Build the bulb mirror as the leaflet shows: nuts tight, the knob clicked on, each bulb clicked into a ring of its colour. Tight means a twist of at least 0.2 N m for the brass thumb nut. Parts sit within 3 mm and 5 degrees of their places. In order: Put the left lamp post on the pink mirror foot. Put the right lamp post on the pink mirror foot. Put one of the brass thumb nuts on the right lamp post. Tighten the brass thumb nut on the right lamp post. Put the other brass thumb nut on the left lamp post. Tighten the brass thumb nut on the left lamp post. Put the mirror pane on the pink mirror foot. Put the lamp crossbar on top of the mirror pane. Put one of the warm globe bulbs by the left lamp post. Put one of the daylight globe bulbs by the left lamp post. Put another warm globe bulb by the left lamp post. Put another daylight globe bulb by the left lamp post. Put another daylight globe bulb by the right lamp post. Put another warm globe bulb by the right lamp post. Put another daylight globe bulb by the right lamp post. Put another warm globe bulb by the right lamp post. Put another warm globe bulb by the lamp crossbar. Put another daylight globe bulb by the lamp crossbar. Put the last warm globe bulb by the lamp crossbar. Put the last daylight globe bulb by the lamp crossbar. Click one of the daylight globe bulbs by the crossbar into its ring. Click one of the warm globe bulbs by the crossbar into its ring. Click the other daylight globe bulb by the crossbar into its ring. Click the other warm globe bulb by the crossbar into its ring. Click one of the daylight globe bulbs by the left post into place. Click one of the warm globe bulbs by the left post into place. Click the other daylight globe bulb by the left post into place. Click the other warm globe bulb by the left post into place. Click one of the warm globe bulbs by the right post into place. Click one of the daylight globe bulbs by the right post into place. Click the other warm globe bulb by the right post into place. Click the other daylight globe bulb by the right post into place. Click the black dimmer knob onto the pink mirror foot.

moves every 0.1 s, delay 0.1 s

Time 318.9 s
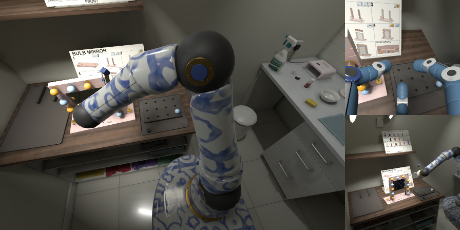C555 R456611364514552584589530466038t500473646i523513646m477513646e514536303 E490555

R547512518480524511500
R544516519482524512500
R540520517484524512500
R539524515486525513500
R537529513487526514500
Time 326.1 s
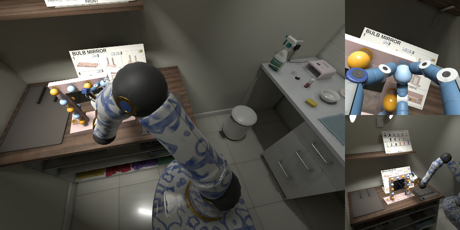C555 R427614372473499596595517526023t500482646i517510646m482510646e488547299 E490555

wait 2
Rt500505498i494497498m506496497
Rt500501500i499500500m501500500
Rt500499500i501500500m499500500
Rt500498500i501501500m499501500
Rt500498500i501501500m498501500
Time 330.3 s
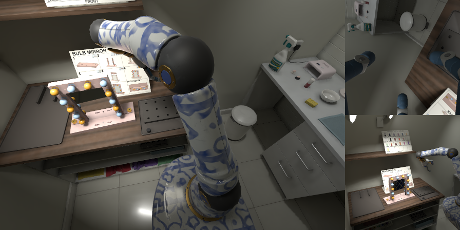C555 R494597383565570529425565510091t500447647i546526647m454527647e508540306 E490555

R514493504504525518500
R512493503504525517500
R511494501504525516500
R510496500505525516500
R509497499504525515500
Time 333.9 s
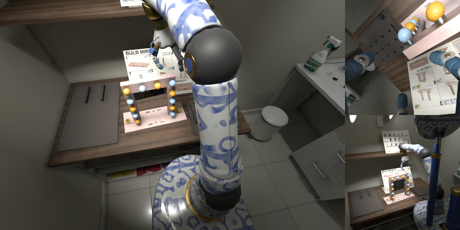C555 R503594383526596500445515582091t500447647i546526647m454527647e519538308 E490555

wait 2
R500501499500503501500
R500502498501507503500
R501503498502511506500
R501505497503515508500
R501508496503520510500
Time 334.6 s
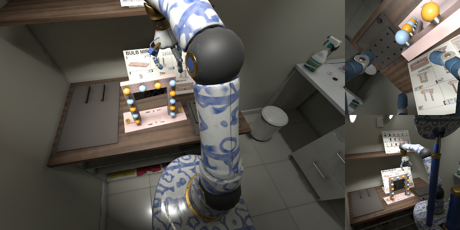C555 R503595382522598499452512587091t500447647i546526647m454527647e520537308 E490555

R501510495503522511500
R502510496502521511500
R502510497502518509500
R502508498502513507500
R501506498501508505500
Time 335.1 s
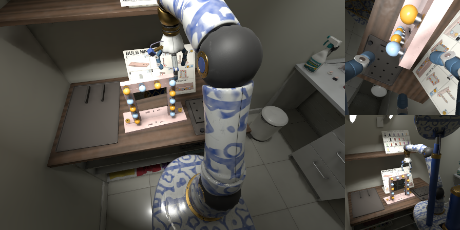C555 R503600381504600499486501599091t500447647i546526647m454527647e524534303 E490555

R501502499500504502500
R500501500
R499500500500500500500
hold
R500501500
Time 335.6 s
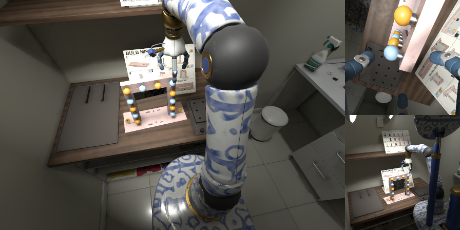C555 R503602380500600500494500600091t500447647i546526647m454527647e525534302 E490555

R500506500
R499513500
R499519500500499500500
R499522500
R499518500
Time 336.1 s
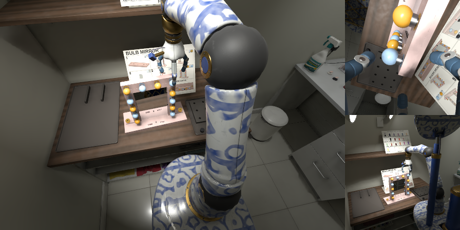C555 R503607380500600500493500600091t500447647i546526647m454527647e525534302 E490555

R500512500t500503500i497499500m502499500
R500505500t500508500i493496500m506496500
Rt500512500i490494500m510494500
R500500499t500512500i490494500m510494500
Rt500499500i490494500m510494500
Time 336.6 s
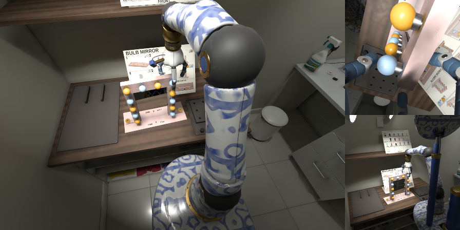C555 R502613380500600500493500600079t500453647i541523647m458524647e525534303 E490555

Ri500501500m511494500
Rt500505499i495497499m504498499
Rt500520496i484490495m515491494
R500499499t500531491i467480485m527484485
Rt500537486i459475477m535480478
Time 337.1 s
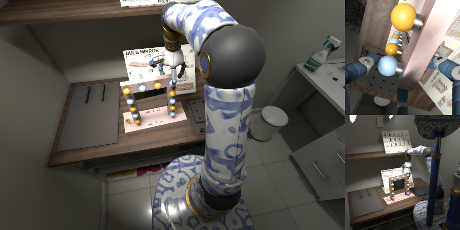C555 R502613380500600500493500600063t500455647i535522646m471517646e525534303 E490555

Ri463472477m524486485
Rt500539485i468469479m523488487
R500499500i473468480
Rt500539485i474467480
Rt500538485i474466479m522488486
R500500500i474465479
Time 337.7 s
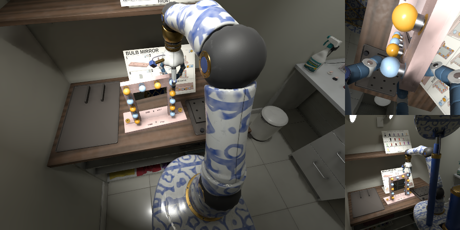C555 R503613379500600500493500600045t500459646i523524644m484509641e525534303 E490555

Ri474464479
Rm522489487
Rt500529490i477472484m517491490
Rt500510498i492491497m506497497
Rt500499500i500501500m499500500
R500499501t500499500i501500500
R500499502t500499500i502500500m499501500
Rt500499500i502500500m499501500
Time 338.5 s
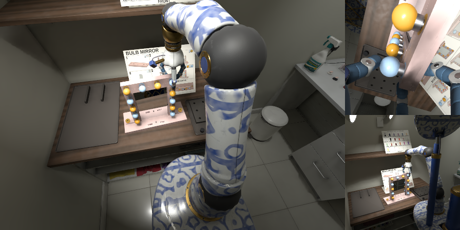C555 R503613380500600500493500600050t500457646i524525645m482510641e525534303 E490555

R500500501t500496500i508502500m493505501
Rt500489500i515503501m480512504
Rt500483500i518503502m475515505
Rt500490500i515501501
Rt500498500m488507501
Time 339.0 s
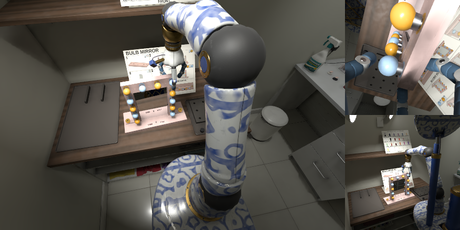C555 R503613380500600500493500600076t500445646i537527646m467519645e525534303 E490555

R500497500t500502500i505500500m493504500
R499490500t500499500i506502500m493504500
R496485499500499500500t500499500
R488486496500496500500
R479489495500494500500t500501500
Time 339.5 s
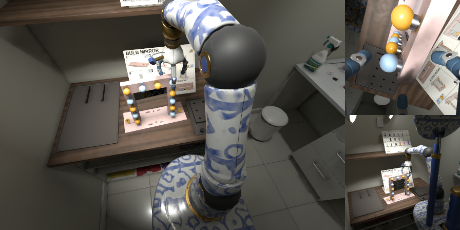C555 R502609380500600500492500600098t500441646i549528647m451528647e525534302 E490555

R472494494500492500500
R469500493500491500500
R471505493500491500500
R477509495500493501500
R487514497
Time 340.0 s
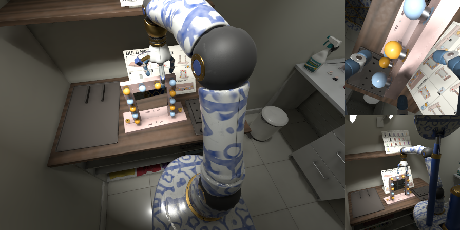C555 R488607377500600500478500598099t500442646i550529646m450529647e521535303 E490555

R495516499500499500500t500505500i496498500m503498500
R500510500t500510500i491495500m508495500
Rt500512500i489494500m510494500
Ri490494500m510494500
R500499499t500499500i495496500m506497500
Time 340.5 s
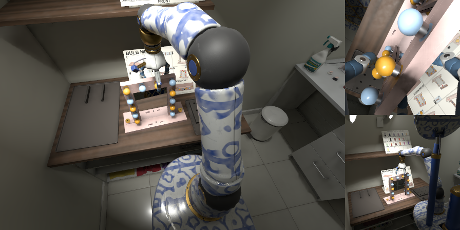C555 R485613376500600500475500597084t500450646i543525646m456525647e520535304 E490555

Rt500509499i489492498m512493498
Rt500523495i475484492m525484492
R501500499t500537489i462476482m537476483
Rt500538488i466476483m533476484
Rt500544484i472473484m527473484
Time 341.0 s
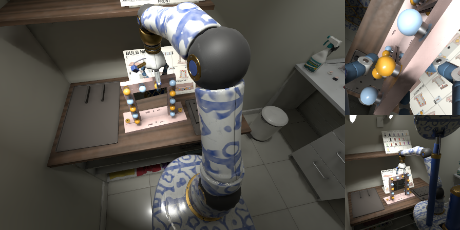C555 R485613376500600500475500597062t500453646i527522644m473522644e520535303 E490555

Rt500507501i515502505m486502504
Rt500508501i518502506m483502505
Rt500510501i521501505m481501505
Rt500511499i517499502m484498502
R500500500t500511499i512495501m490497501
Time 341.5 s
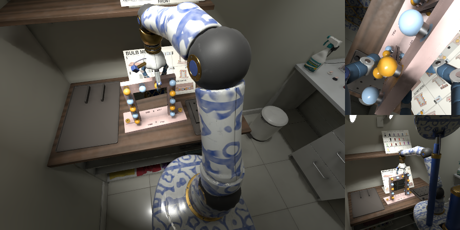C555 R485613376500600500475500597069t500455648i532525647m468525647e520535303 E490555

Rt500511498i508494500m493494500
Rt500503499i512496499m488496499
Rt500497499i517499498m483499498
Rt500490499i521502497m478502497
R500500501t500489499i516503497m482504497
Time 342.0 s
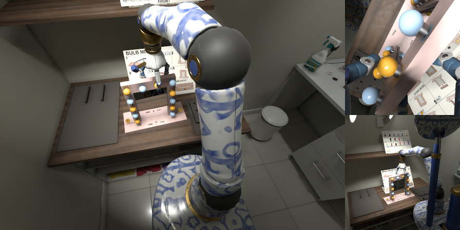C555 R485612376500600500475500597085t500454647i547525647m454525647e520535303 E490555

R500500501t500490499i510503497
R500500501t500495500i497502500m503502500
Ri490501502m510501502
Ri489501502m511500502
Rm508500501
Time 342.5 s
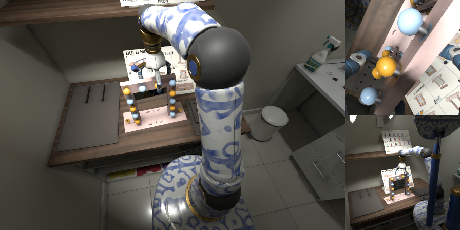C555 R485613376500600500475500597109t500442646i558529645m442529645e520535304 E490555

R498500499
R490500497
R481499495
R473499493
R469500492
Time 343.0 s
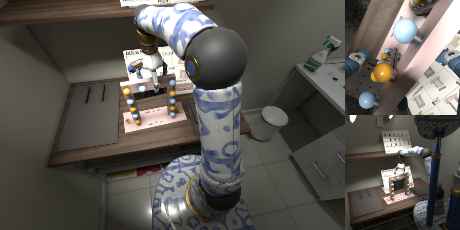C555 R481613375500600500475500597101t500442647i551529646m449529646e518536304 E490555

R472500492
R480500495i496498500m504498500
R490500497500501501500t500506500i491495500m509495500
Rt500509500i489494500m511494500
Rt500510500i489494500m511494500
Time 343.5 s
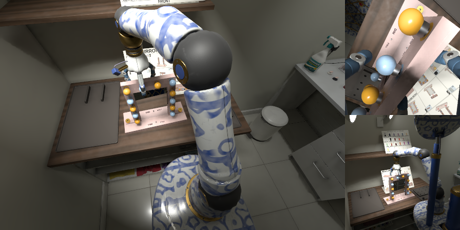C555 R469613372500600500476500597095t500443647i548528646m453527646e514537305 E490555

Rt500507500i490494500m509494500
Rt500505500i501500500m504497500
R501500499t500498500m504496500
hold
R500500499
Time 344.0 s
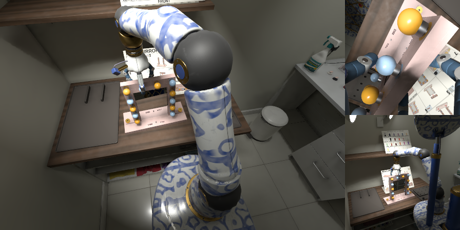C555 R469613372499600500476500597078t500451647i540524647m461524647e514537305 E490555

Rt500502500i498498500m501497500
Rt500513499i485491498m514490497
Rt500526495i469482491m529481490
Rt500537489i458475480m542474478
Rt500537488i466475482m535474480
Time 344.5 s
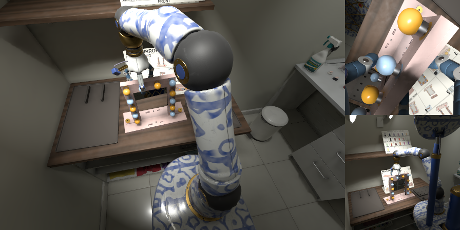C555 R469613372499600500476500597068t500452647i533523646m468523646e514537305 E490555

R501499498t500541486i476474485m526472483
Rt500509500i517504505m481504505
Rt500506500i524506506m473506506
Rt500499500i532510504m464510504
R500500500t500491500i535510500m463510500
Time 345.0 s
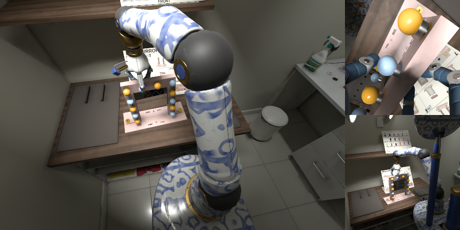C555 R469612371499600500476500597061t500454647i525525645m476525645e514537305 E490555

R499501502t500486500i532508496m467508496
Ri509500499m489500499
R500500501t500495499i496496500m504496500
Rt500499500i489496502m512495502
Ri493498501
